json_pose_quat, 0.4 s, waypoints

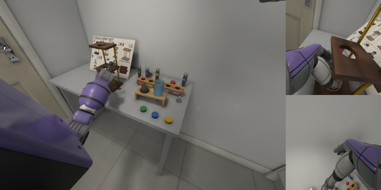R 443 93 484, 44 89 -14, 89 -43 15, 96, tips 15 -12 123, 21 106 124, 4 106 125, -13 107 122. L 511 682 67, 70 34 -63, 45 -89 1, 50, tips 16 -12 124, 24 -79 126, 7 -77 125, -10 -44 56. Base. Camera 180 57 450, 58 52 -63, 66 -75 0
{"right": {"position": [0.443, 0.093, 0.484], "rotation": [0.302, -0.610, -0.442, -0.584], "gripper": 0.096, "thumb": [0.015, -0.012, 0.123], "index": [0.021, 0.106, 0.124], "middle": [0.004, 0.106, 0.125], "ring": [-0.013, 0.107, 0.122]}, "left": {"position": [0.511, 0.682, 0.067], "rotation": [0.093, -0.878, -0.212, -0.419], "gripper": 0.050, "thumb": [0.016, -0.012, 0.124], "index": [0.024, -0.079, 0.126], "middle": [0.007, -0.077, 0.125], "ring": [-0.010, -0.044, 0.056]}, "base": [0.000, 0.000, 0.000]}

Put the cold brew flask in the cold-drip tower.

{"left": {"position": [0.509, 0.680, 0.065], "rotation": [0.095, -0.885, -0.211, -0.404], "gripper": 0.035, "thumb": [0.016, -0.030, 0.122], "index": [0.023, -0.069, 0.124], "middle": [0.007, -0.070, 0.124]}}
